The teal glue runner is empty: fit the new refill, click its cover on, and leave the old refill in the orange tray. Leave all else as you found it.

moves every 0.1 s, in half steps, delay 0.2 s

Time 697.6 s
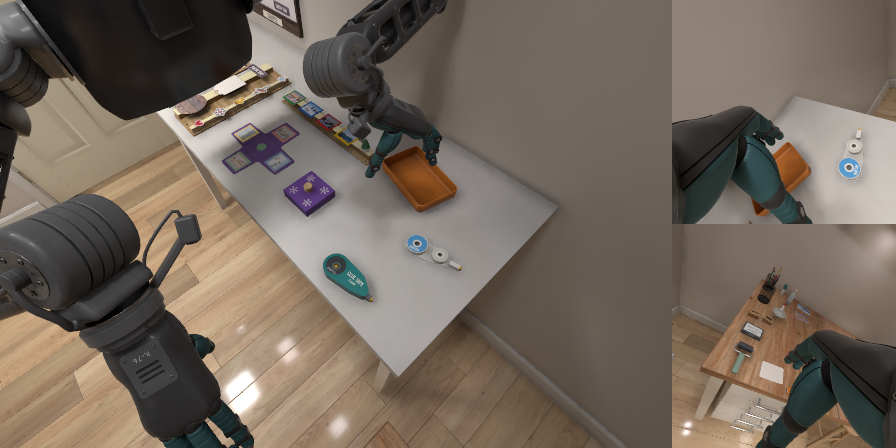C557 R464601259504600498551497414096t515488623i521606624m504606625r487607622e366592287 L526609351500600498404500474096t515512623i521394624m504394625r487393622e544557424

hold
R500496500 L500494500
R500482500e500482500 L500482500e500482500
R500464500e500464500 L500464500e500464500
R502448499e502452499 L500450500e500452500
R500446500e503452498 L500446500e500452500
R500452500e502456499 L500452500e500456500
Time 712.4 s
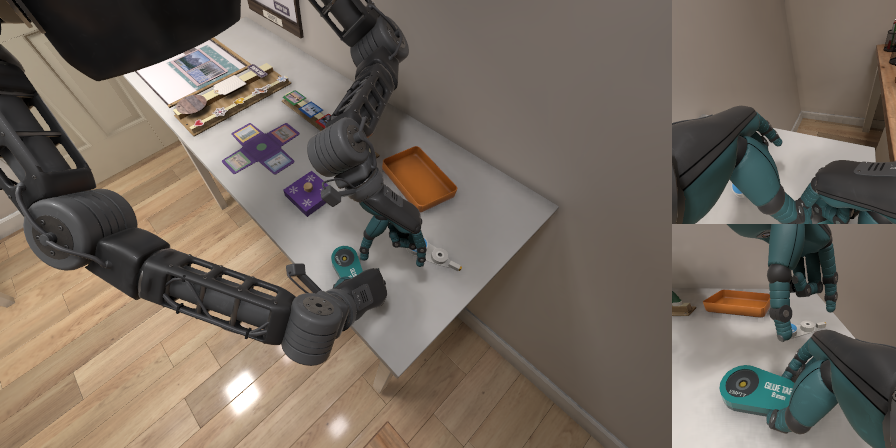C557 R503651315486586549596500528025t515519624i515573625m506545563r490542556e404593310 L518633318495594466401500514059t515504624i515403625m506456575r490460566e519598426

R498502497514534502500 L464522521
R496502498514534500500 L462520520500498500500
R493504497514534500500 L466518517
R494504499514534500500 L469518515
R496500498513530501500 L477514512
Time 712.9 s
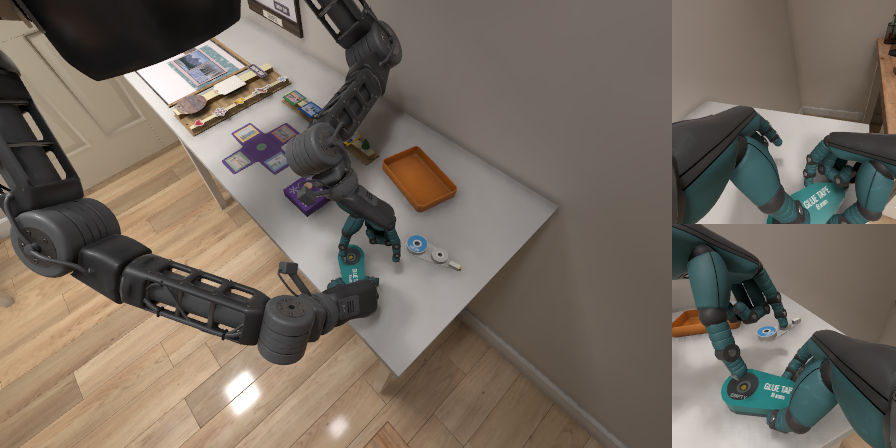C557 R503652314501578562600500498025t515519624i515573625m506545563r490542556e394599311 L509639323495594466401500513059t515504624i515403625m506456575r490460566e516601428

R497492500 L483512510
R500484500 L487508507
R503488500502500499500 L492504503
hold
hold
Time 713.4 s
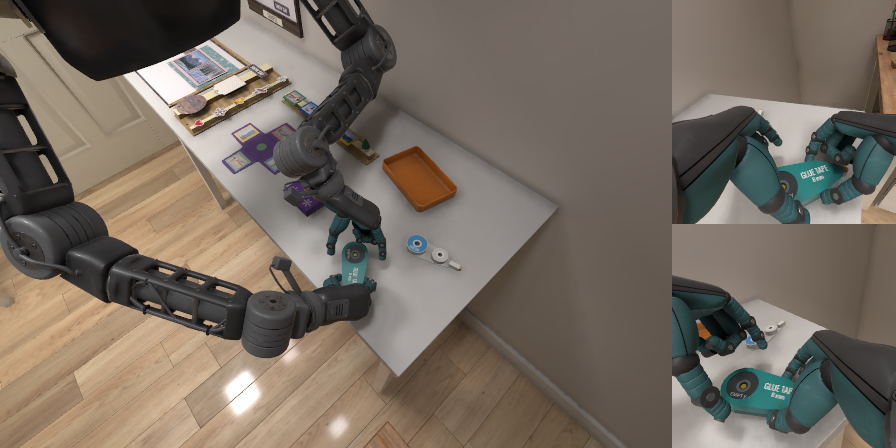C557 R503650314510574566599500485025t515519624i515573625m506545563r490542556e388601312 L504641325495594466401500513059t515504624i515403625m506456575r490460566e514603429

hold
R500498500
hold
hold
Rt502516497i502484497 L502520486506498498500t500495500i500506500
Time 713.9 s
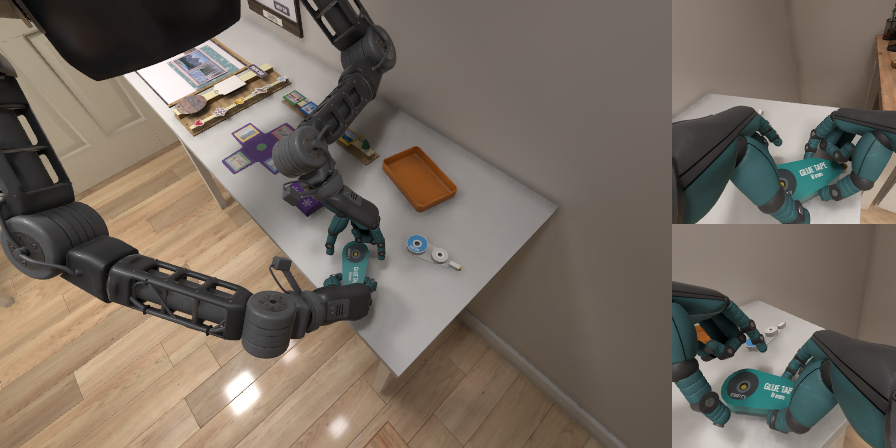C557 R503649314510574566599500485025t515519624i515573625m506545563r490542556e388601312 L504641325495594466401500513059t515504624i515403625m506456575r490460566e514603429

Rt504533490i504468489m500500501r500500501 L503538476509498496500
Rt506549478i507453477 L500548476509498496500t500495500i500505500e485502469
Rt507552475i509452474 L501546487t500495500i500505500e491502484
Rt506553474i510450472m500500499r500501500 L503530498502500499500t500495500i500506500
Rt506550475r500501499 Lt500495500
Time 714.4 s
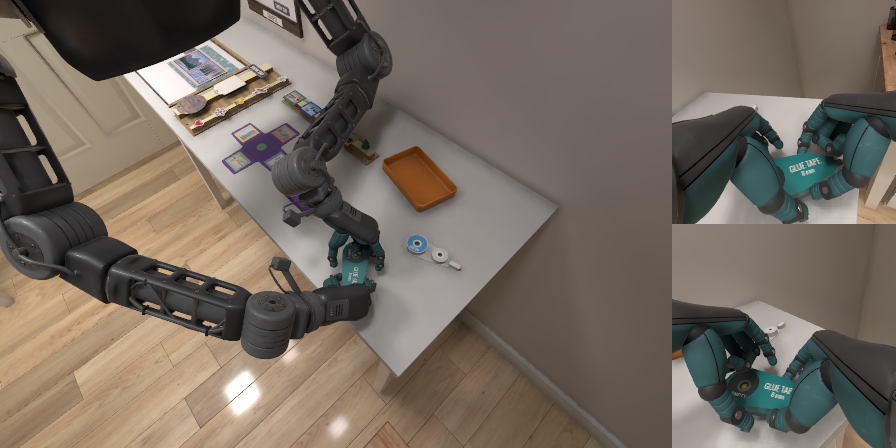C557 R502649314510574566599500485022t516522624i515574625m506545564r490542557e388601312 L505650321498596471401501512049t515498624i515410625m506456575r490460566e511603424

Rt505546477i510444470 Lt500495500i500505500
Rt505542478i511441469 Lt500495500i500505500
L500500500t500496500i500505500
Lt500496500i500505500
Lt500496500i500505500
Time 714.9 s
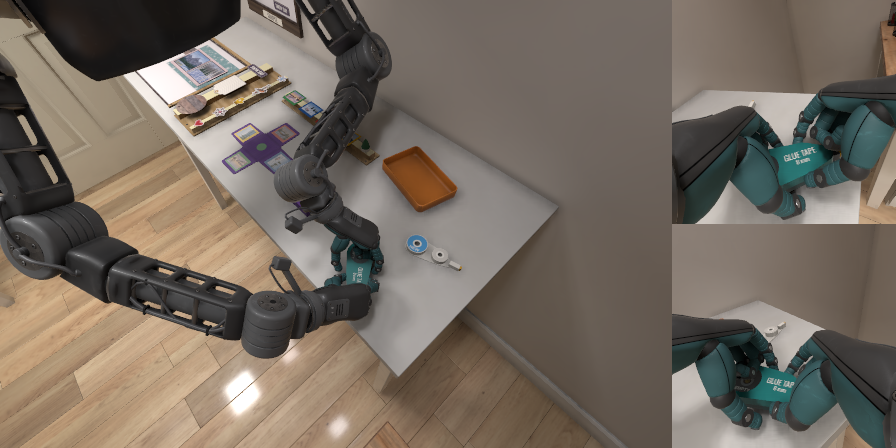C557 R503649314510574566599500485019t516528623i514580624m506545563r490543556e388601312 L505651321498596471401501512038t515490624i515419625m506456575r490460566e511604424

Li500501500
Lt500496500i500499500
Lt500496500i500499500
Lt500496500
Lt500496500
Lt500496500
R500500500 Lt500496500
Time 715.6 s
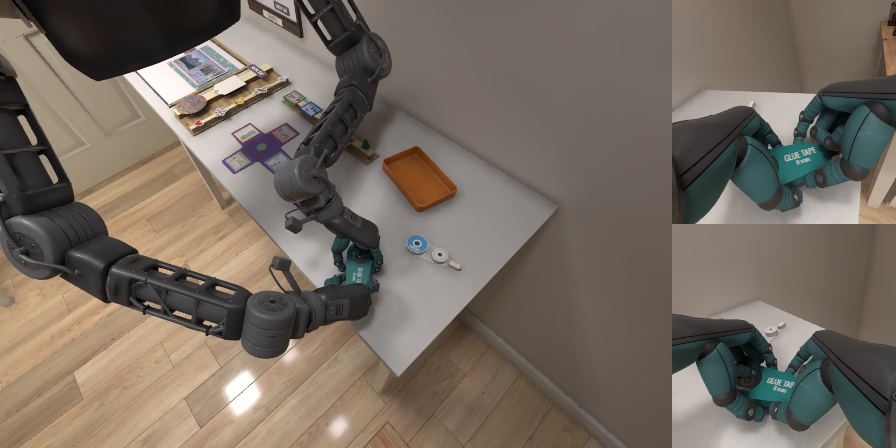C557 R503649314510574566599500485019t516528623i514580624m506545563r490543556e388601312 L505651321498596471401501512029t515482624i515419625m506456575r490460566e511604424

Rt504541479i511440471 Lt501492499i501510499m500500499r500500499
Lt502471492i503531493m500500497r500500497
Lt505454480i506548481
Lt506449475i508551476m500500497r500500497
Lt506448474i508552475m500500497r500500497
Lm501500497
R499498498 L502502499t506451475m501500497r500500497
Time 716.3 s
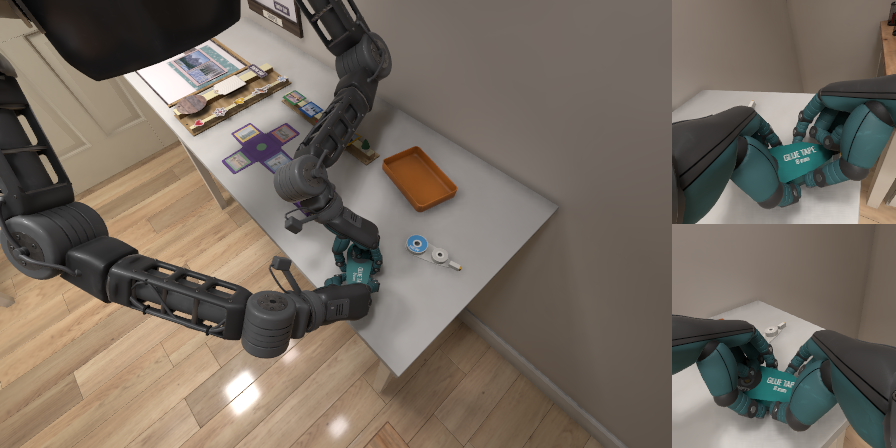C557 R503649314510574566599500485019t516529623i514580624m506545563r490543556e389601312 L505652321498596471401501512024t516478624i515421625m506456571r490460563e511604424

R497494500 L503504498t506453476i509556475m500500497r500500497
R497488500t503540479i510439470 L504506499
R498486501 L504510499m500500497r500499497
R498484501 L506512501
R498482501 L504514499m500500497
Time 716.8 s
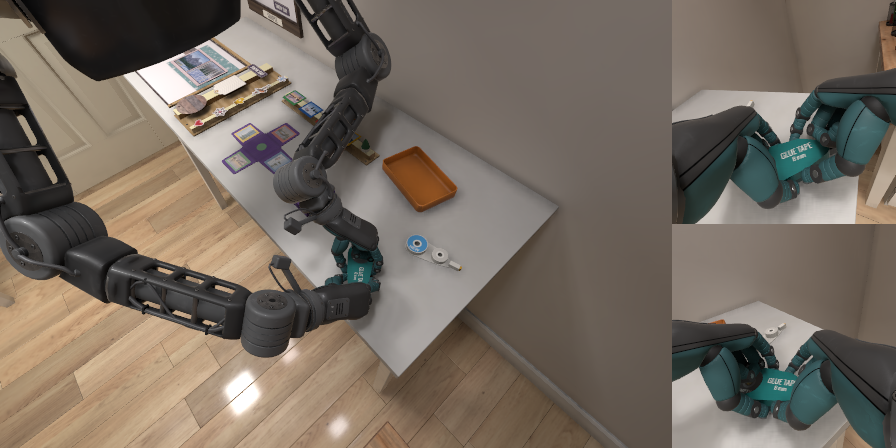C557 R503648314510574566599500485018t514531622i514583623m506545563r490543556e388601312 L504652321498596471401501512023t516476624i514419624m506456567r490460559e511604424

L504510499m500499498r500499499
hold
R500494500
Lt503454477r500499499
Lt502458481i508553480
R502502499 L503506500t500479494i503526496
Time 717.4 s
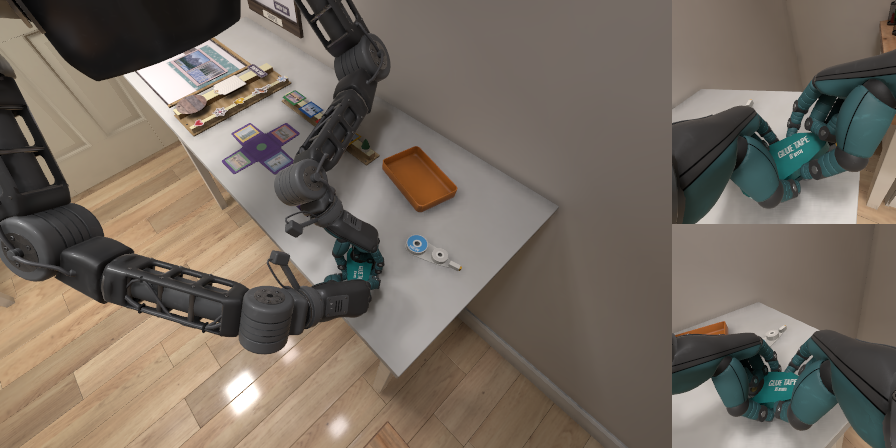C557 R502646315510575566599500484018t512531622i514583623m506545563r490543556e387601311 L505653320498596471401502512024t517475623i514418624m506455564r490458556e510604424

R500514497 Lt500501500i499500500r500501501
R500516497 Lt500502500i499497500
Lt501502499i500494499
Rt508538480 Lt500517499i501487500m500500503r500501503
Lt499527499i501481500m500501505r500501505
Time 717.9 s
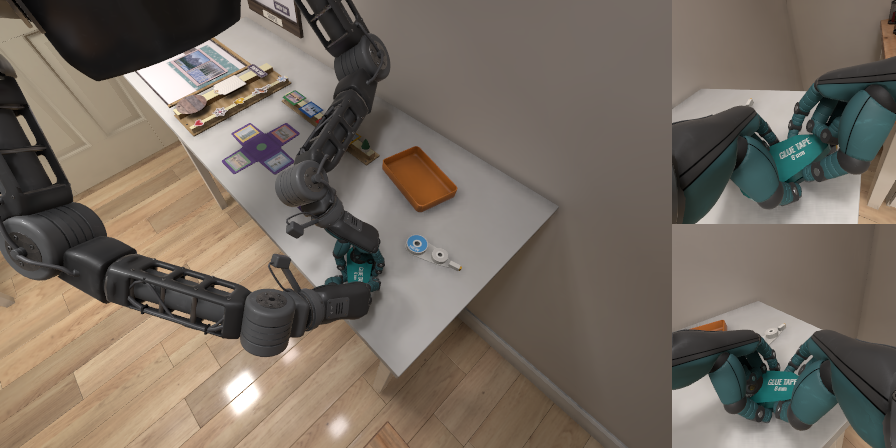C557 R503649314510574566599500485018t512531622i515583623m506545563r490543556e388601312 L505654321498596471401502512028t516479624i513417624m506455563r490458556e510604424

Lt499522500i501489501m500501510r500501505
Lt499509500i501500501m500500510r500501506
Lt499499501i500506501m500499508
Rt507535482i508443478 L500494503t499500501i500502501m499499507r500500503
Rt506528488i506449484m500501499r500500499 L501476509r500500502
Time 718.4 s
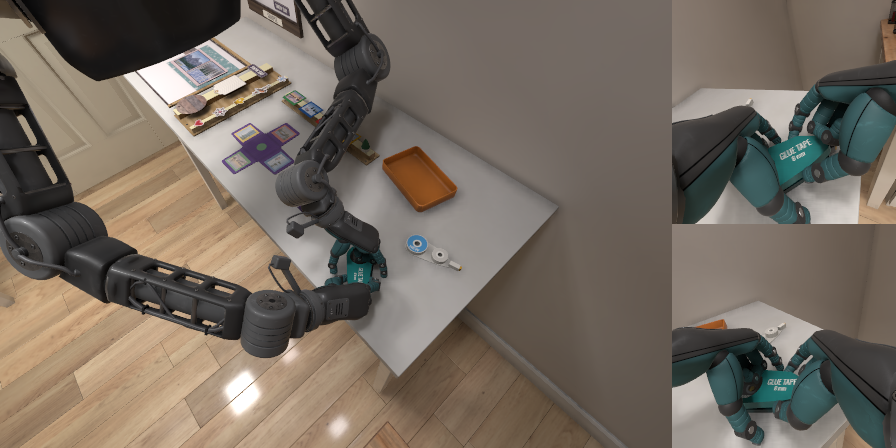C557 R502649314510574566599500485018t513531622i515583623m506545563r490543556e388601312 L505654321498596471401501512058t516503624i515402625m506457574r490460563e510604424

R499494496t505521492i505456489 L504460519496500501500
R499478481t503516495i505461493 L506458533485500503500m500500498
R498466462t502515495i504467493 L507468547476500505500m501501496
R500470441i503474494 L508480553475500506500e527492582
R508478433i501478494 L507488547479500505500m500500498
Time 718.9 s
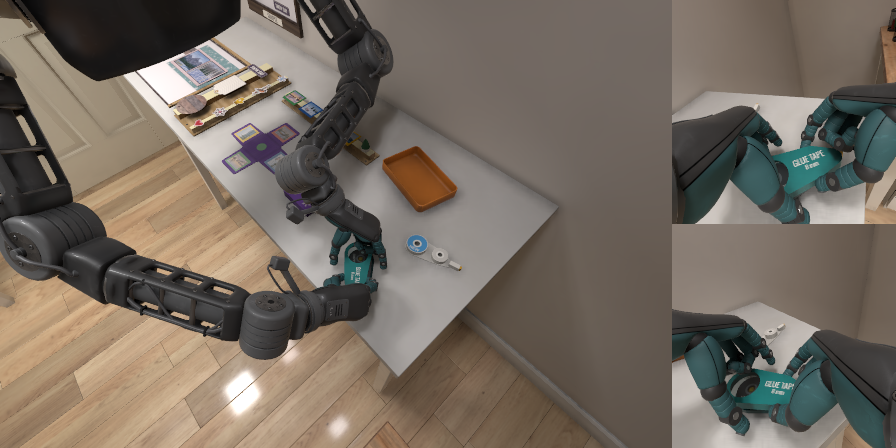C557 R502646312510574566599500485024t515521624i516574625m506546562r490543555e388600310 L506647325497594465401501512059t515503625i515403626m506456578r490460566e514604433

R528474440t502521495i501479495r500500501 L504494526487500502500m500500499
R546464455t502520496i501480495m500500501 L500498510
R558458468t502519496
R563460477
R558462485t502519496i503481496
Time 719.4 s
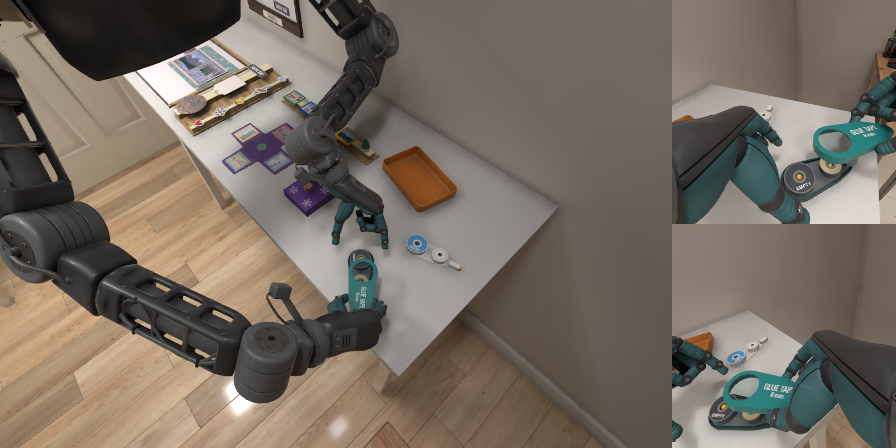C557 R508638298510574567599500485024t515520624i514573625m506546562r490543556e400592307 L507644332494588453401500512059t515503625i515403626m506456575r490460566e517602443

R546470492
R524482495
R509496499
R500500500499502498500
R500500500
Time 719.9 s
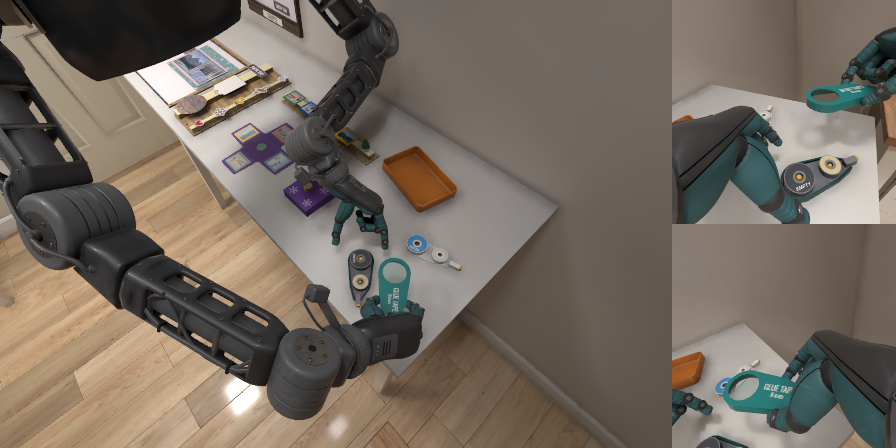C557 R519631296510574567599500485025t515520624i515573625m506546563r490543556e412585307 L507644332494588454401500512059t515503625i515403626m506457575r490460566e517602443

hold
hold
hold
L502514486500492500500t500493500i500507500
L504530475500486500500t500489500i500511500
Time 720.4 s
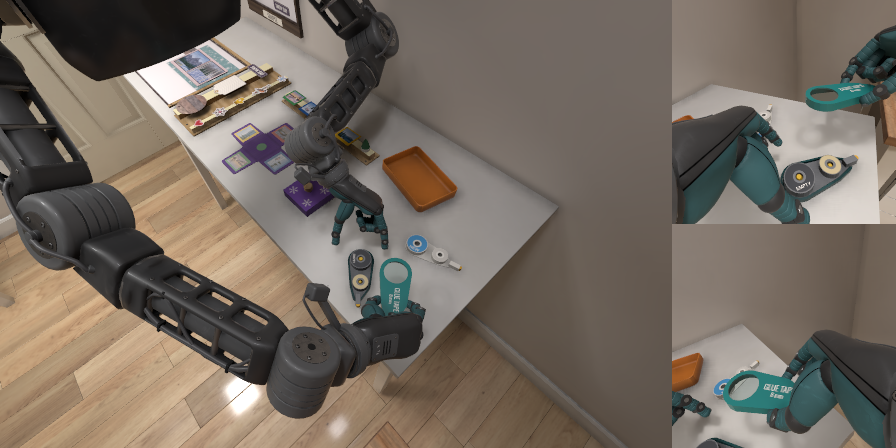C557 R519631295511574566599500484025t515520624i515573625m506546563r490543556e411585307 L507644332494588454401500512059t515503625i515403626m506457575r490460566e517602443

L503542476500488500500t500490500i500510500
L502540489500492500500t500490500i500510500
L502526499t500490500i500510500
Lt500490500i500510500
Lt500491500i500511500
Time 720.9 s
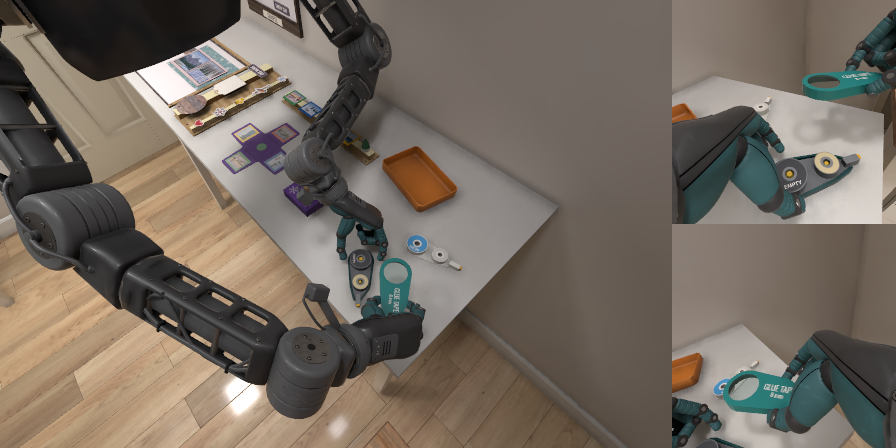C557 R519631296511574566599500485025t515520624i515573625m506546563r490543556e411585307 L507652329498588453400500504036t515489625i515419626m506457575r490460566e512606438

L500500500t500491500i500506500
Rt501518496 Lt500501499i500504499
Lt501498499i501506499m500500497r500499498
Lr500500497
Lt501494499i501507499m500500497
Lt500493499i500506499m500500497r500500497
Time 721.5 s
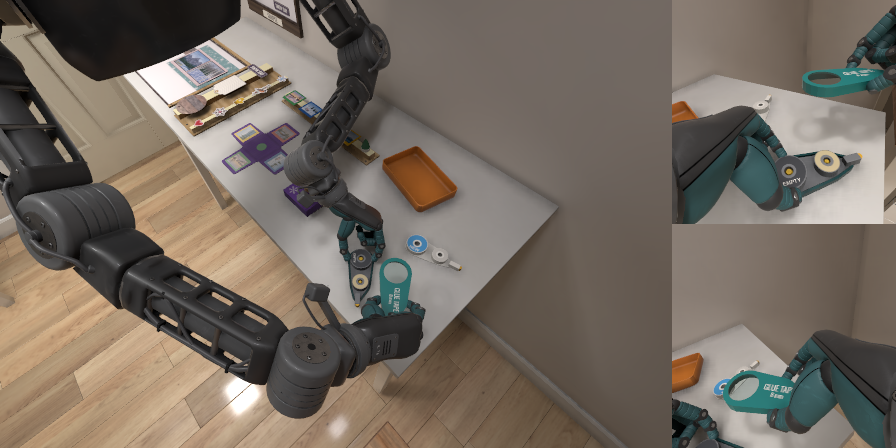C557 R519631295511574566599500485025t515520624i515573625m506546563r490543556e411585307 L507652328498588453400500504026t515483624i515428625m506457572r490459564e512606438

Lm500500497r500500497
Lt500495499i500505499m500500497
Lt500496500r500499498
hold
Lt500495500
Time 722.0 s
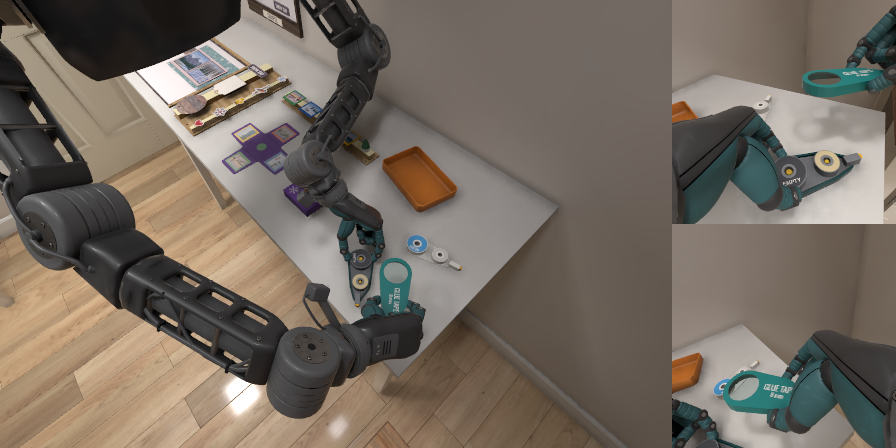C557 R519631295511574566599500485025t515520624i515573625m506546563r490543556e411585307 L507652328498588453400500504025t515483624i515428625m506456568r490460561e512606438

Li500504500
hold
hold
hold
L500496500
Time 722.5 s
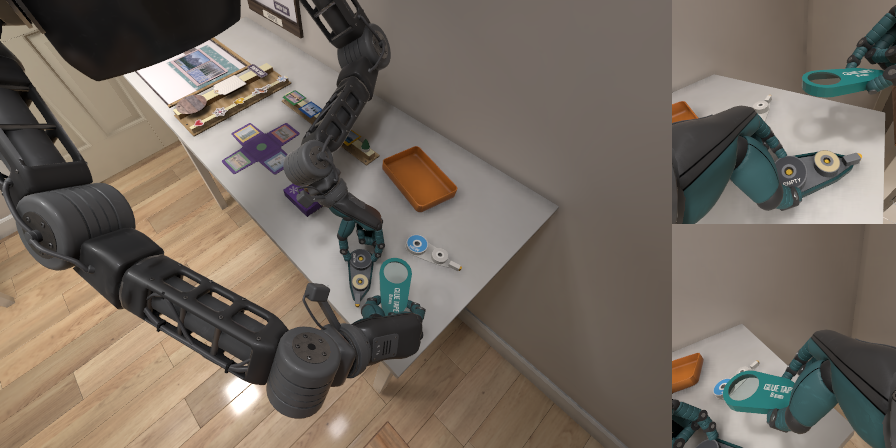C557 R519631295511574566599500485025t515520624i515573625m506546563r490543556e411585307 L507652328498588453400500504025t515483624i515428626m506457568r490459560e512606438

L500490500
L502480499
L502472499e512490496
L500462500
L500456500
L500470500
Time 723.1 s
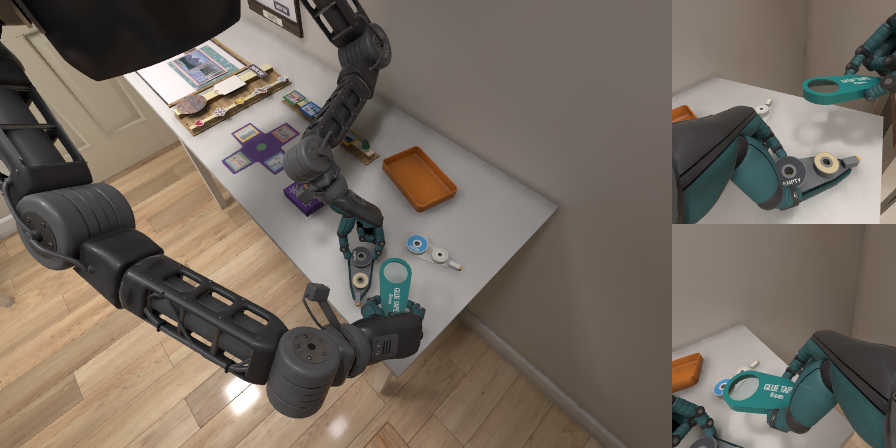C557 R519631295511574566599500485025t515520624i515573625m506546563r490543556e411585307 L507648328498588453400500504025t515482624i515428626m506457568r490459560e514604437

Rt500518496 L500488500
hold
hold
Le490508503
L499500498e465526510
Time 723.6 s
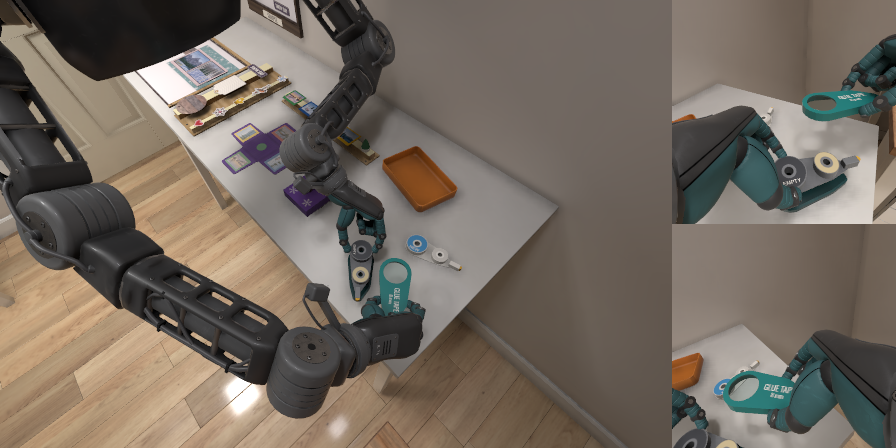C557 R519631296511574566599500485025t514520624i515573625m506546563r490543556e411585307 L507643328498588453400500504025t515482624i515428626m506457568r490459560e514604437

Le444540515
Le431542517
Le427540515
Le423536513
L502500499e420534508
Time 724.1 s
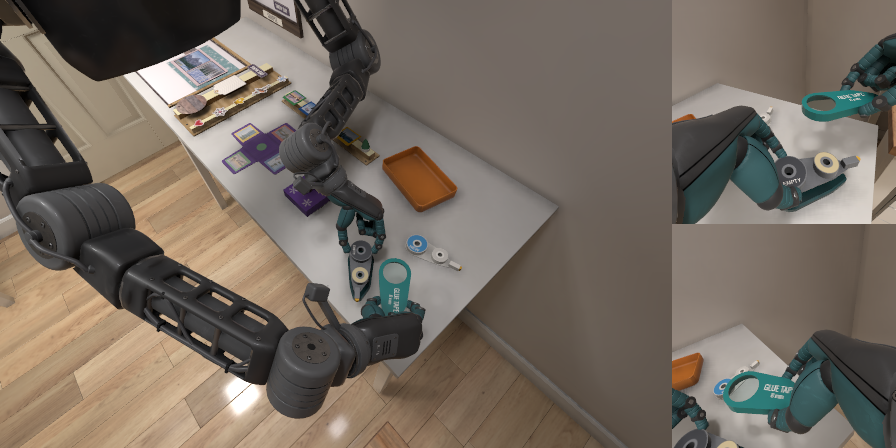C557 R519631295511574566599500485025t514520624i515573625m506546563r490543556e411585307 L507643328498588453400500504025t515482624i515428626m506457568r490459560e501612440

Le432526505
L501500502
L501500502
hold
hold
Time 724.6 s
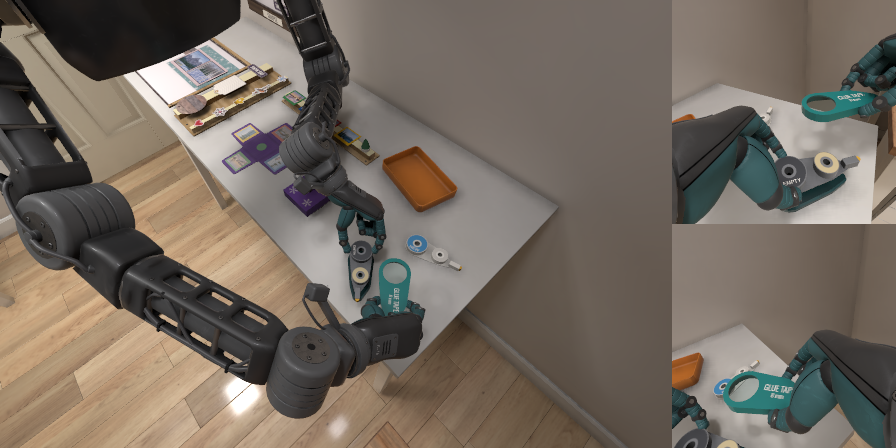C557 R519631295511574566599500485025t514520624i515573625m506546563r490543556e411585307 L507643328498589454400500504025t515482624i514428626m506457568r490459560e489617442

hold
L511480522500492500500
L524460547500482500500
L536458570500472500500
L540472580501466502500
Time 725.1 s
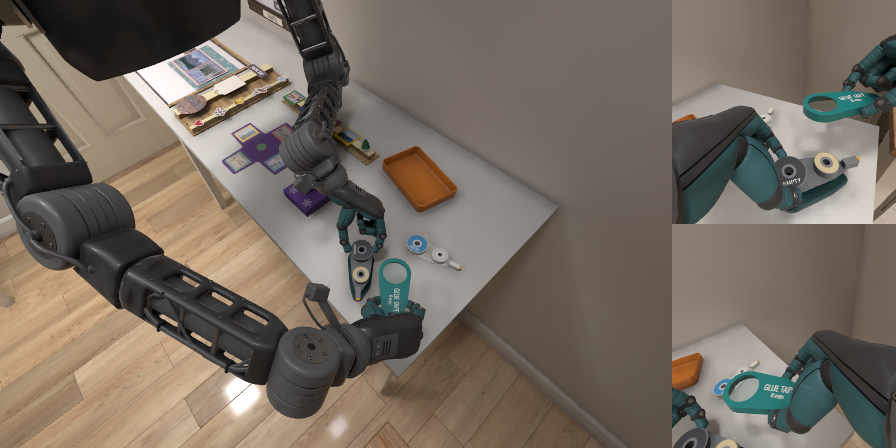C557 R519631295511574566599500484025t514520624i515573625m506546563r490543556e411585307 L509640331500588453400500501025t515482624i515428626m506457568r490459560e489617444

L541486581503462500500t499495500i501506499r500500501
L540494580503462500500t499495499
L539498578502462499500t499492499i501509498m500499499r500500499e490498534
L538500576500462500500t500491498i501509498m500499498e491498531
L538502574500462500500t501492499e490498527
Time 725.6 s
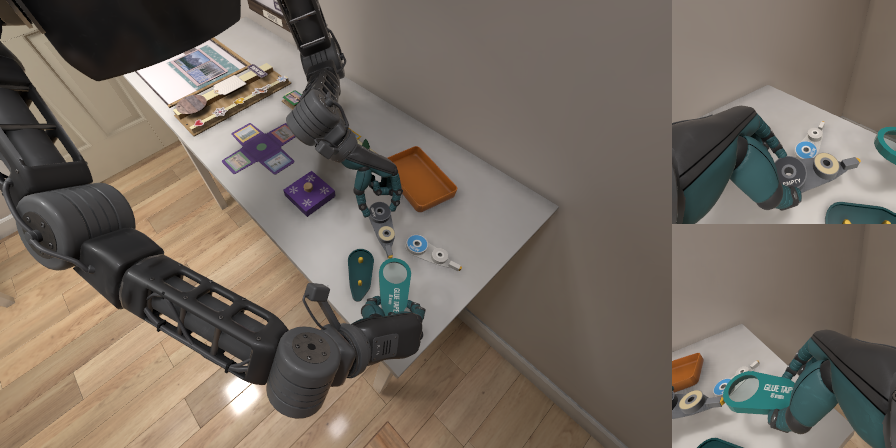C557 R519631295511574566599500485025t514520624i515573625m506546563r490543556e411585307 L519635351513589456404499471025t514482624i515428626m506457568r490459561e485618453

L539502575503462500500t501494499i501506499e487500527
L543500580503462500500m500500501r500500501e488498528
L545500586503462500500e489496533
Rt503518496 L548500591500468500500e493492545
L549504593500474500500e494486553
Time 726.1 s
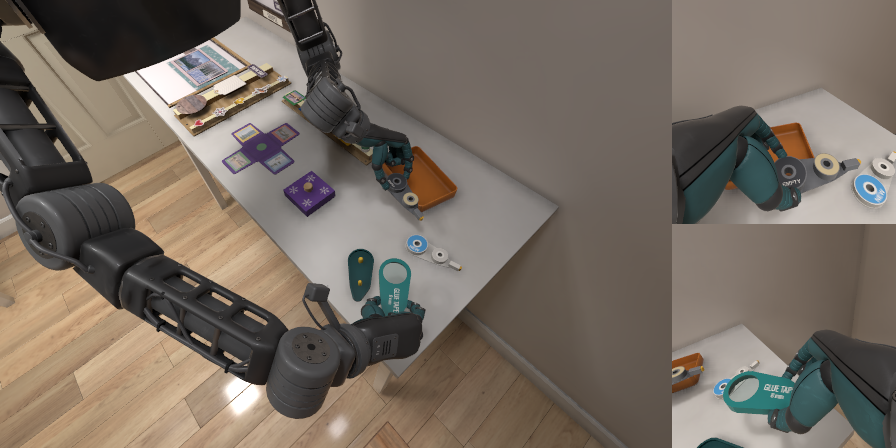C557 R519631295511574566599500484025t514520624i515573625m506546563r490543556e411585307 L530635371526589463419499441026t514483624i515429626m506456566r490459559e483617461

L544516582500484500500
L534530564
L518542536505500504500
L507546513509500506500
L502546496510500507500
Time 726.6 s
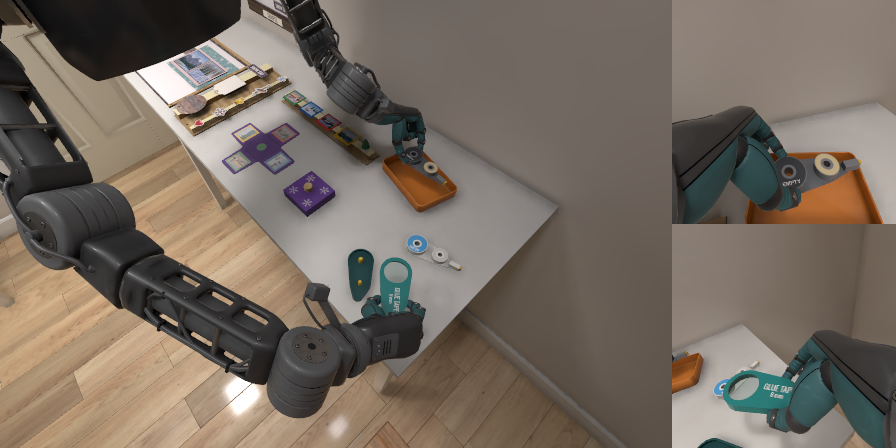C557 R519631295511574566599500485025t515520624i515573625m506546563r490543556e411585307 L540639391531589467429499430026t514483624i515429626m506456567r490459560e481613474

L501544494510500510500e508504484
L500540497509500509500
Rt500518496 L502532499507500507500t502493499m500501501
L499520498
hold
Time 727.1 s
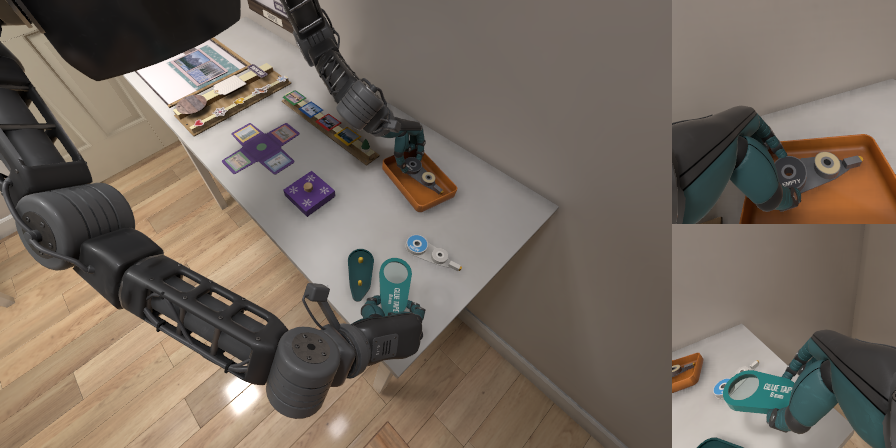C557 R519631296511574566599499485025t515520624i515573625m506546563r490543556e411585307 L541650391525593475429500430025t514483624i515429626m506456567r490459560e481615470

hold
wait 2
Lt500497500i500503500
Lt499500500i500501500
Lt500502500i500498500
Lt500504500i500496500
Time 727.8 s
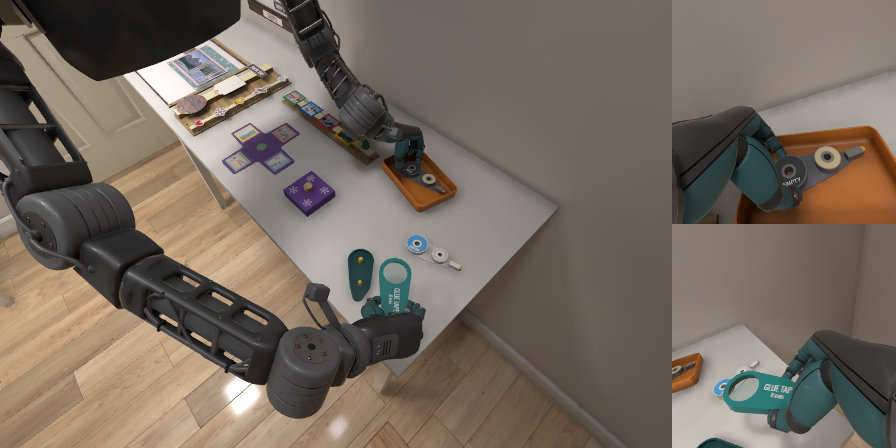C557 R519631295511574566599500485025t514520624i515573625m506546563r490543556e411585307 L541652391524594476429500430026t515483624i515428626m506457568r490459560e481615470

Lt500510500i500487500m500500502r500500502
Lt500508500m500500504r500501504
Lt500504500m500500505r500501504
Li500498499r500501503
L500494500t500499500m500500502r500500502
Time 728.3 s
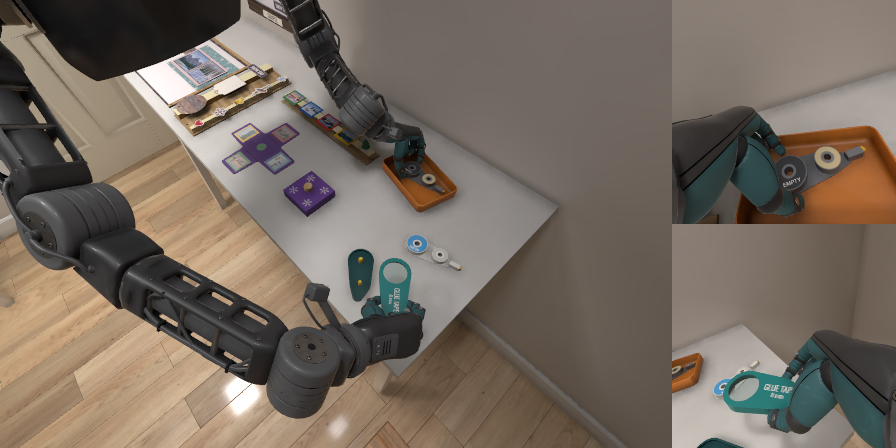C557 R519631295511574566599500485025t514520624i515573625m506546563r490543556e411585307 L541652391524594476429500430040t515492624i515417626m506457571r490459563e481615470

L500484500m500500501
L500466500r500500501
L502450499m500500501
L501440487499500498500
L498442467495502496500e519504472
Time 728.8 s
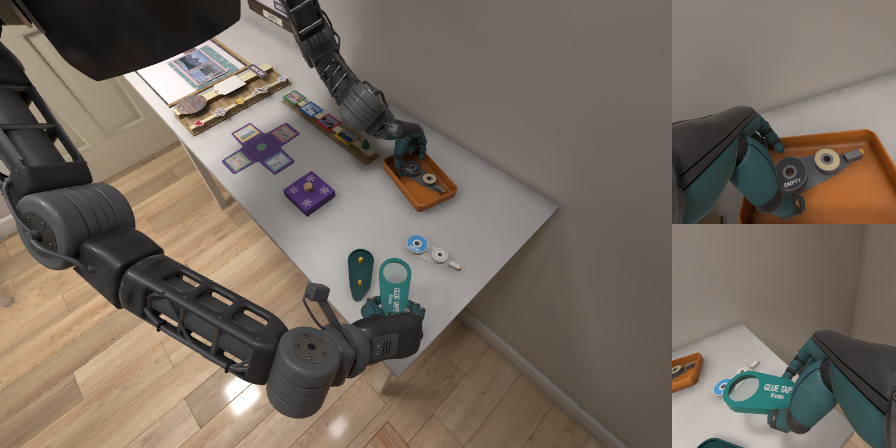C557 R519631295511574566599500485025t514520624i515573625m506546563r490543556e411585307 L541647391524594476429500430040t515491624i515416625m506457574r490460566e482615470

L493456439491502491500e517510456
L489478417489502488500e511512440
L486496402486502488500e501514430
L486504394485504486500e499512430
L487506396484504484500e497510431
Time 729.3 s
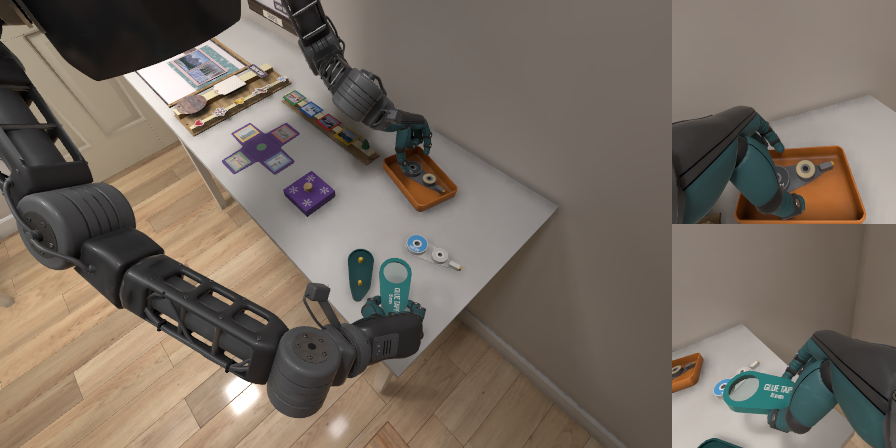C557 R519631296511574566599500485025t514520624i515573625m506546563r490543556e411585307 L540637378529591470428500430040t515491624i515416625m506457574r490460566e485617458

L485506397484504484500e495506432
L487508399483504487500e494504433
L487512399486504488500e493500431
L491524415487502489500e494500443
L492536441490502493500e493498466
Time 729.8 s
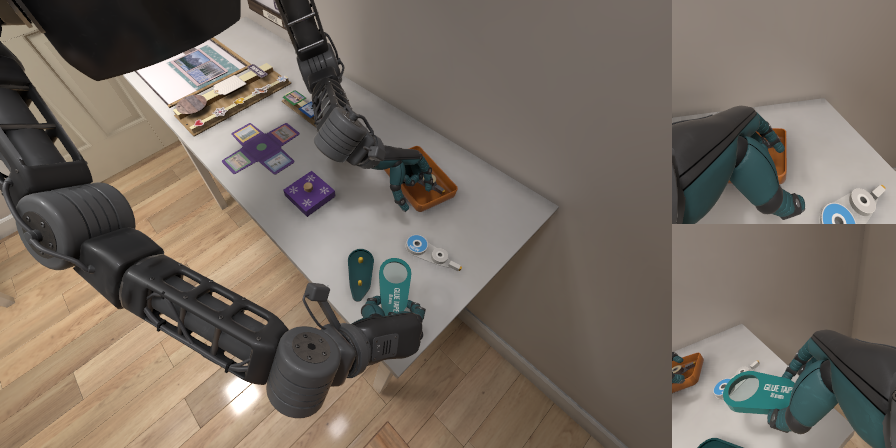C557 R519631295511574566599500484025t514520624i515573625m506546563r490543556e411585307 L537638351539582457426500433040t515491624i515416625m506457574r490460566e484619440

L496536471494502495500e495500486
L497520490
hold
L500502500
hold
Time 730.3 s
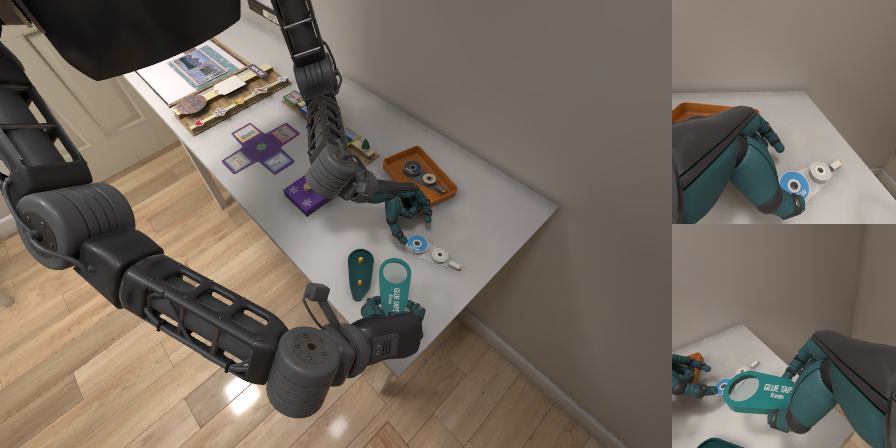C557 R519631296511574566599500485025t514520624i515573625m506546563r490543556e411585307 L535644340542577452425500434040t515491624i515416625m506457574r490460566e483618435

hold
hold
L507514493500498500500t500499500i500502500
L511530485t500495500i500506500m500500499r500500499
L508540484t500499500i500501500m500499500r500500501
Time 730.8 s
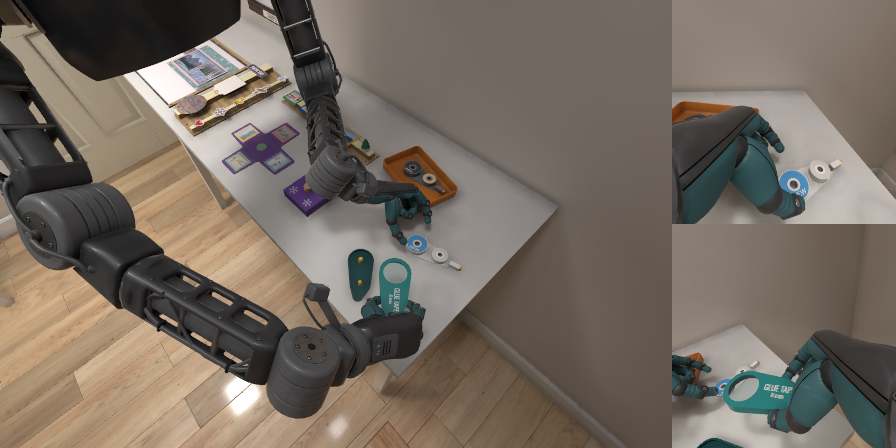C557 R519631296511574566599500485025t514520624i515573625m506546563r490543556e411585307 L536645340543577452425500434040t515491624i515416625m506457574r490460566e483618434

L503538490t500499500
L502526499t500501500r500500501
hold
Lm500501500
L500500500
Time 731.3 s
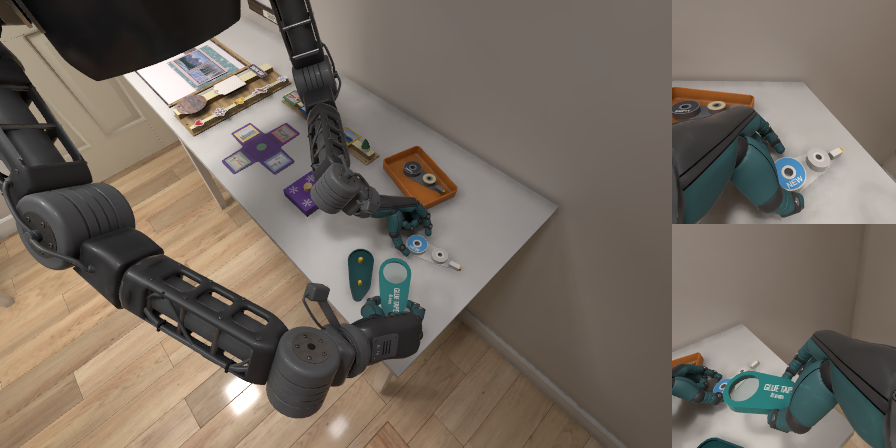C557 R519631295511574566599500485025t514520624i515573625m506546563r490543556e411585307 L537653337543577452425500433038t515489624i515417625m506456574r490460566e482618432

hold
Lt500495500i500506500
L500502500
L500504500
Lt500496500i500505500
hold
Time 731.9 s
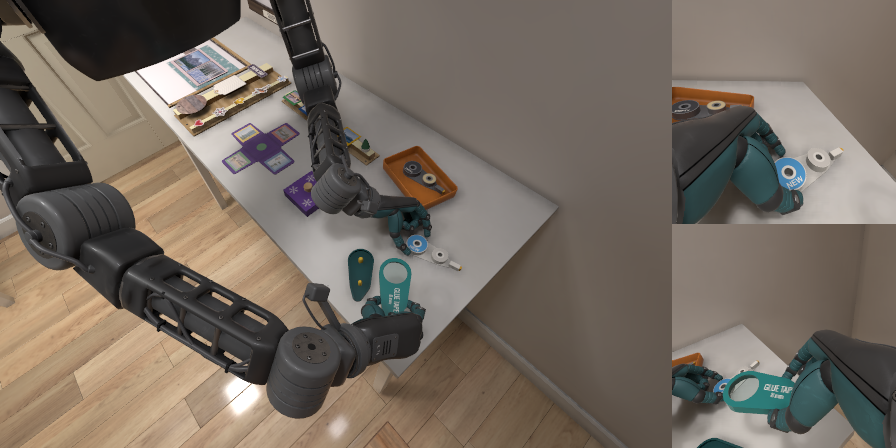C557 R519631295511574566599500485025t514520624i515573625m506546563r490543556e411585307 L537653337543577452425500433030t515485624i515423625m506457574r490460566e482618432

Rt502518496 Lt500497500i500504500
Lt500501500i500501500
Lt501496500i501503500m500500499r500500499
Lt501491499i501508499m500500497r500500497
Lt501486498i501512498
Lt501488498m500500497r500500497
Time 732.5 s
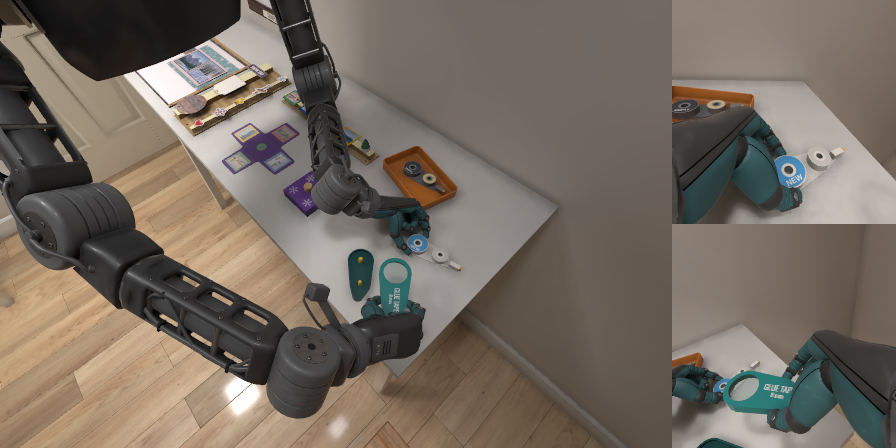C557 R519631295511574566599500485025t515520624i515573625m506546563r490543556e411585307 L537653337543577452425500433026t515483624i515426625m506457574r490460566e482618432

Lt500487498i501513498m500500497r500500497
Lm500500497r500500497
L500498500t501487498m500500497r500500497
L500492500m500500497r500500497e513498501
L500484500e521496502
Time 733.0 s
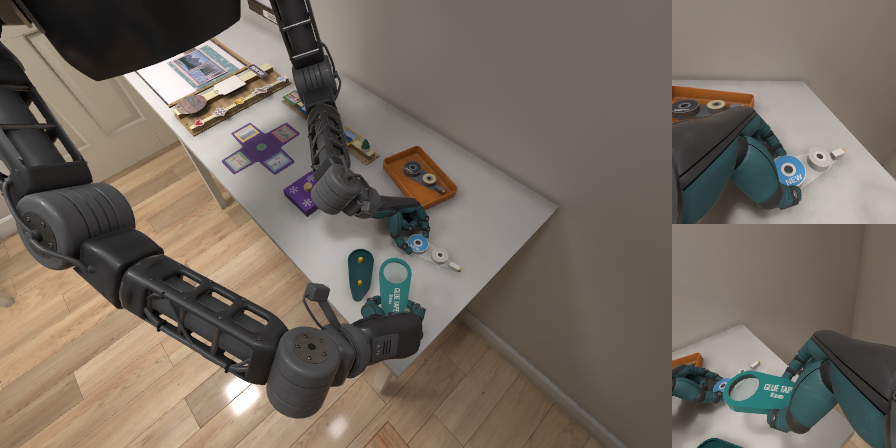C557 R519631295511574566599500485025t515520624i515573625m506546563r490543556e411585307 L537653337543577452425500433024t514481624i515427625m506457569r490460561e482618432

L500472500m500500497r500499497e528494502
L499460498e523494501
L494456495500512500500
L490458490500524500500i502513497m500499498r500499499
L486468488500534500500
